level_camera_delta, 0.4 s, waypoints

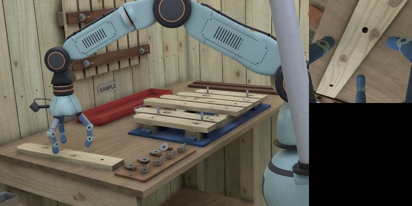R -277 425 1284, 0 100 -2, 53 2 85, 91, tips 0 -54 147, 46 27 146, -46 28 146. Base. Camera 467, -1 24 97, 100 6 0

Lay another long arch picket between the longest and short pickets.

R500523500500499500494t500505500i495497500m504497500 B500500500
